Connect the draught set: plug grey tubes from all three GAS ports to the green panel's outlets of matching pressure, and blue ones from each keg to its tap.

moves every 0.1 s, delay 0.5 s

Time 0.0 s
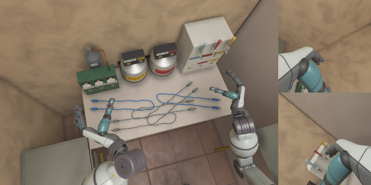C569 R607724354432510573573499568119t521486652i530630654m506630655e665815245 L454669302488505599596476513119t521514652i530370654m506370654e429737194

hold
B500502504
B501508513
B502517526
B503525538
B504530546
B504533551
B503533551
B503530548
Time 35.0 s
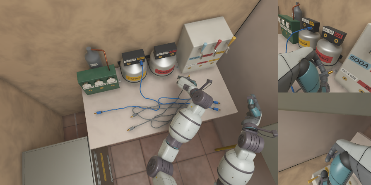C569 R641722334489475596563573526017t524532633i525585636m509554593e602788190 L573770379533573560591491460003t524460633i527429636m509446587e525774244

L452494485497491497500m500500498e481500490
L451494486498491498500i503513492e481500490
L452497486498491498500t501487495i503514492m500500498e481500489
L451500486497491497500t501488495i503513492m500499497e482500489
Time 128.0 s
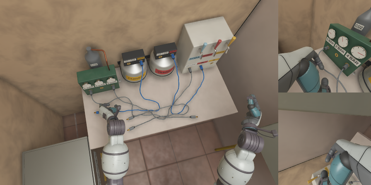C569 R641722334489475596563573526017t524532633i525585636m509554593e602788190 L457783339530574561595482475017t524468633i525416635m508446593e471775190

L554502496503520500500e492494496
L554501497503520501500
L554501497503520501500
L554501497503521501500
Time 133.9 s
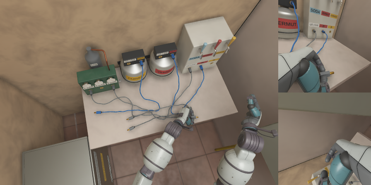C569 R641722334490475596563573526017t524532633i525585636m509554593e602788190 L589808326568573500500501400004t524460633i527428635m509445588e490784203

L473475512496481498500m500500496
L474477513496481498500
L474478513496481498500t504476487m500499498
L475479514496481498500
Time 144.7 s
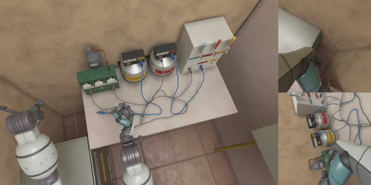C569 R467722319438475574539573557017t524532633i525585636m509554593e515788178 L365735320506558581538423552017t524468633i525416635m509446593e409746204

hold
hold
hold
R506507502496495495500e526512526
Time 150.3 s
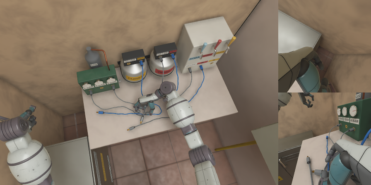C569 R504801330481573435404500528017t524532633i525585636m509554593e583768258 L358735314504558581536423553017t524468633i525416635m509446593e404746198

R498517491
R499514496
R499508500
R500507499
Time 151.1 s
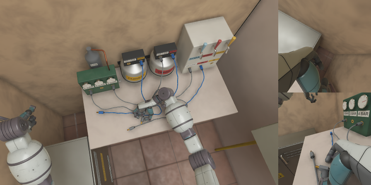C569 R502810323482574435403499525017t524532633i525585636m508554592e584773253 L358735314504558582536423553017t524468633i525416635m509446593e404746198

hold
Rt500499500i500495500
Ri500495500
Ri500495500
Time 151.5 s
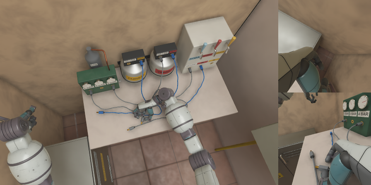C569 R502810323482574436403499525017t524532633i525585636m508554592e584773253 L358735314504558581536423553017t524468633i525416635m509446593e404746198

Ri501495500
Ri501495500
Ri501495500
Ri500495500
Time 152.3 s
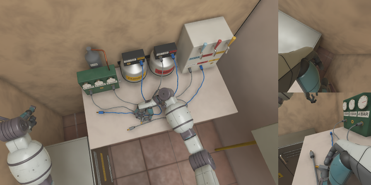C569 R502810323482574436403498526011t525532633i527572636m508554592e584773253 L358735314504558581536423553017t524468633i525416635m509446593e404746198

R500503499t500506498i501496497m501500497
R500493499498502498500t500507498i501496497m500500496
R500481498499505498500t500506498i501494497
R501470497500511499500t500506498i501492496m500500496
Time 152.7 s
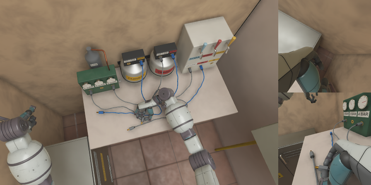C569 R502810323482574436403498525008t525532633i527567636m508554592e584773253 L358735314504558581536423553017t524468633i525416635m509446593e404746198

R502468496501515499500t500507497i501490495m500500496
R502479497500512500500t500508497i502489495
Ri502488494m500500496
Rt501510496i503487493m500500496
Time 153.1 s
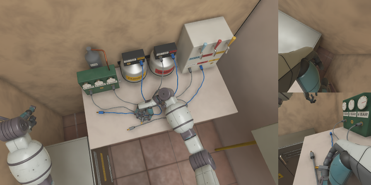C569 R502809323482574435404500527006t525535634i528568636m509555589e585773253 L358735314504558581536423553017t524468633i525416635m509446593e404746198

Rt502511495i503487492
Rt502512495i503486492m500500496
Rm500501497
R502500499
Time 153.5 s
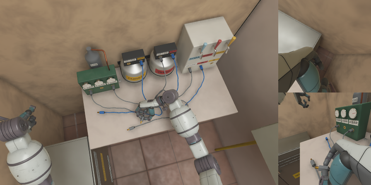C569 R502798321472575440409500542005t524536634i527568637m508555585e592776247 L358734314504558582536423553017t524468633i525416635m509446593e404746198

R502501499
hold
hold
hold
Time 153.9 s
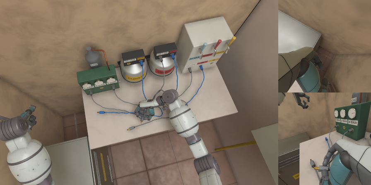C569 R502798322472575440409500542005t523536635i528567637m508555581e591776247 L358735314504558581536423553017t524468633i525416635m509446593e404746198

hold
R501489498501508499500t502517492i504483489
R501477496502516499500t502518491i504482488m500499501
R501471494503520499500m500499502e517513474
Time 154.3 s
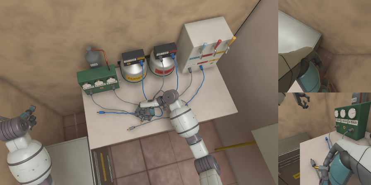C569 R502799322472575440409500542005t524536635i527567637m508556580e592776246 L358735314504558581536423553017t524468633i525416635m509446593e404746198

R500472494503520499500t502519491i504481488
R499474497502520499500
R497474500502520499500t502520490i504480487
R496476502502520499500
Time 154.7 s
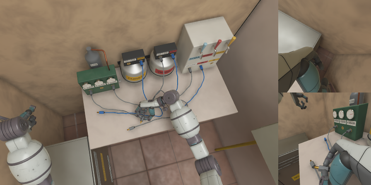C569 R502796321469575442412501548005t524536635i527567637m508556580e593777245 L358735314504558581536423553017t524468633i525416635m509446593e404746198

R496477503502520499500t503521489i504480486
R495477504503520500500
R494479505503520499500t503522489i504479485
R494481507502520499500e484509491
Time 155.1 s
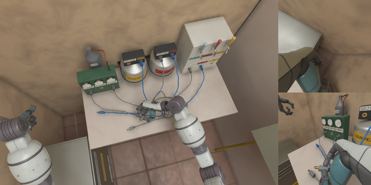C569 R501784320456578456430500571005t523536635i528567637m508555581e599781236 L358735314504558582536423553017t524468633i525416635m509446593e404746198

R493481509502520499500t503523488i504478484m500500499
R493482510503520499500
R493484512503520498500t504524487i505477483
R494486513503520498500
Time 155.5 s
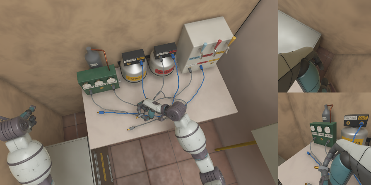C569 R499775323446580473453498588005t523536635i528567637m508555581e599784230 L358735314504558581536423553017t524468633i525416635m509446593e404746199

R494488515502520498500t504525486i505476482m500501499
R494490516502520498500
R494491518503520498500t504526486
R494493518503520498500
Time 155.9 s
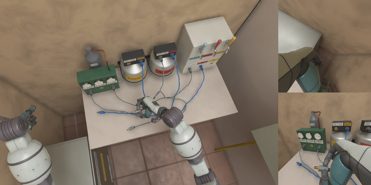C569 R496767327442581492479495598005t523536635i528567637m508555581e592787228 L358735314504558581536423553017t524468633i525416635m509446593e404746198

R495493519503520498500
R495495519502520498500
R495496519502520498500e477495512
R495497520502520498500e487491518
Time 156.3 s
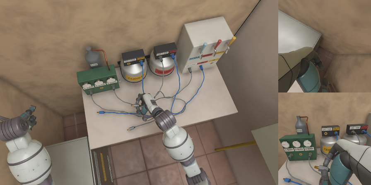C569 R494762335443582510507493599005t524536635i527567637m508556580e581789228 L358735314504558581536423553017t524468633i525416635m509446593e404746198

R496497521502520497500e485490519
R496496522502520498500e486487522
R495498521502520498500e485487522
R495498522503520498500e478487519
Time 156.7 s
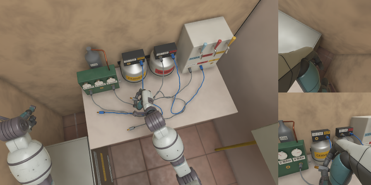C569 R493759343450582528535489593005t524536635i527567637m508556580e568790229 L358735314504558581536423553017t524468633i525416635m509446593e404746198

R494499523502520498500e477485521
R494498524502520498500e480481526
R495499525502520498500e476480525
R494500525502520498500e468481519
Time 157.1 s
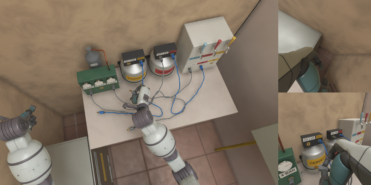C569 R492757352462582543559486579005t524536635i527567637m508556580e562786236 L358735314504558581536423553017t524468633i525416635m509446593e404746199

R493499526502520499500e463478517
R492500528502520499500e462475518
R491502529502520498500
R490504531502519498500
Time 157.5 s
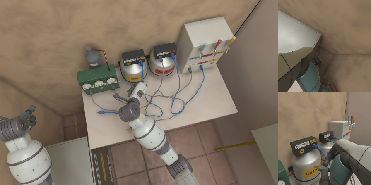C569 R491757363478581555579482559005t524536635i527567637m508556580e554779246 L358735314504558581536423553017t524468633i525416635m509446593e404746198

R490503532502517499500
R492503527501511499500
R494504520
R497503511
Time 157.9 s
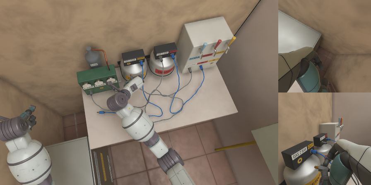C569 R490756374495579561592479534005t524536635i527567637m508556580e540770254 L358735314504558581536423553017t524468633i525416635m509446593e404746198

hold
Rt503525486i505477483m500500499
R500500500t503521489i505480486m500500497
Rt502517491i503483489m500501497
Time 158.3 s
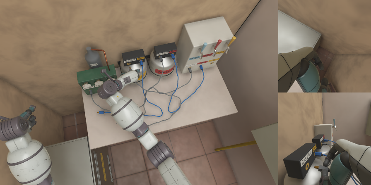C569 R487758386510577563596476514005t524536635i527567637m508556580e525757262 L358735314504558581536423553017t524468633i525416635m509446593e404746198

Rt502514493i503486491
R499500501m501500500
R499499501m500499501
hold
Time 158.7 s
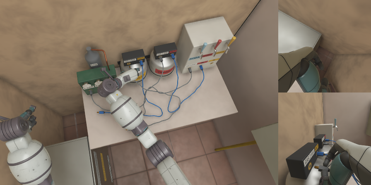C569 R487758388510577563596477514005t524536635i528567637m508556579e524755263 L358735314504558581536423553017t524468633i525416635m509446593e404746198

hold
hold
hold
hold
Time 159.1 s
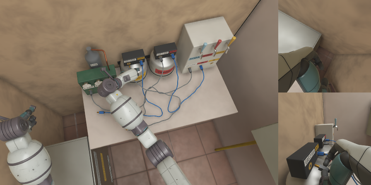C569 R487758388509577563596477515005t524536635i527566637m509557577e524755263 L358735314504558581536423553017t524468633i525416635m509446593e404746198

hold
hold
hold
hold
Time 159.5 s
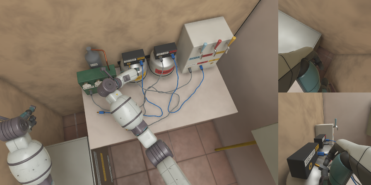C569 R487758388509577563596477515005t524536634i527566637m509556578e524754263 L358735314504558581536423553017t524468633i525416635m509446593e404746198

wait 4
R501499500492499503500
R501498501485498505500
R501495502481497507500t501514493i503485490m500500501
R501498500480497506500t501517492i504483488
R501498500480497506500t501519491i504481487
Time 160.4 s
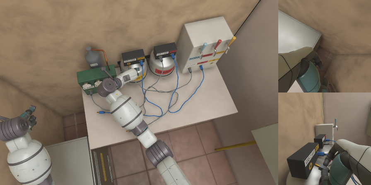C569 R487758388509577563596477515005t524536634i527566637m509556578e524754263 L358735314504558581536423553017t524468633i525416635m509446593e404746198

R501498501482497506500t502521490i504479485
R501498501488498504500t502523488i505477483
Rt503526487i506475482
Rt502524488i505476483
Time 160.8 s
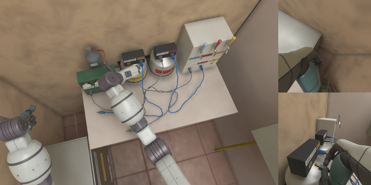C569 R487758388501589546597487521004t524536634i528566637m509556578e522750266 L358735314504558581536423553017t524468633i525416635m509446593e404746198

Rt502520490i505480486m500501499
Rt501516493i503483489m500501498
Rt501513494i503486491
Rm501500500
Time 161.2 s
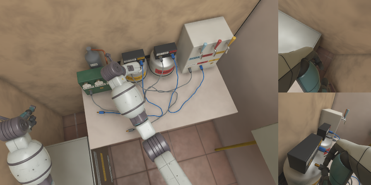C569 R487758387494596526597499526004t524536634i528566637m509556578e519742271 L358735314504558581536423553017t524468633i525416635m509446593e404746198

R501500500m500499501
hold
hold
hold
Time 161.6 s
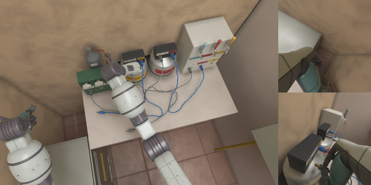C569 R487757387494596527597499526005t524536635i528566637m508557577e519741271 L358735314504558581536423553017t524468633i525416635m509446593e404746198

R497498506499501500500
R495497512498502500500
R496498513t501514494i503485490m500500501
R499503509t501517492i504483488
R500503505t501516492
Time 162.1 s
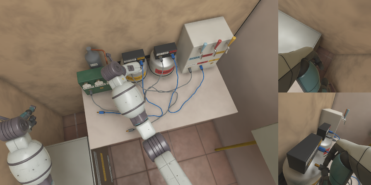C569 R487757387494596527597499526004t524536635i527566637m509556578e519742271 L358735314504558581536423553017t524468633i525416635m509446593e404746198

R499498504t501513494i502486490
R498495504502500501500t501514494i503485490
R498497504502501501500t502516493i504482488
R498497504t503519491i503480486
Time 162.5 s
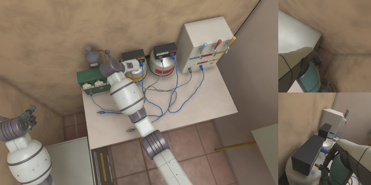C569 R486756391495597525597499524004t524536635i528566637m509556578e517735273 L358735314504558582536423553017t524468633i525416635m509446593e404746198

Rt504521490i504479484
Rt504523488i505477482
Rt504525487i506475480
hold
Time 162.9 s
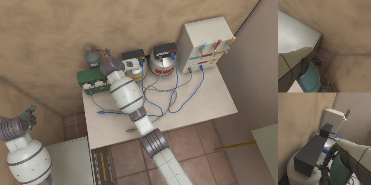C569 R486757393494597525597499524004t523536635i529566638m509556579e517734274 L358735314504558581536423553017t524468633i525416635m509446593e404746199

R499498502
R498498504501500501500
R498498507
R497498509501501501500
